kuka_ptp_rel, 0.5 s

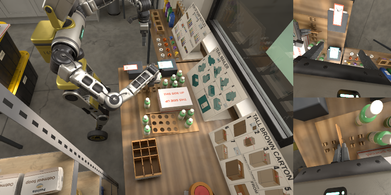R joints 60 33 -68 84 -104 81 -48, 490 -123 74, -1 26 -97, 100 6 0, 2. L joints 104 28 -90 92 -77 96 -116, 455 97 294, 0 0 -100, 0 100 0, 110. Torso joints 445. Base. Camera 388 -794 948, 7 54 -84, 100 -7 4

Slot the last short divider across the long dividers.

R: PTP_REL {A1 8.04, A2 4.39, A3 5.26, A4 8.44, A5 4.89, A6 9.55, A7 16.87}
R: GRIP(0.0)
L: PTP_REL {A1 0.03, A2 -0.08, A3 0.00, A4 -0.04, A5 0.01, A6 0.03, A7 0.04}
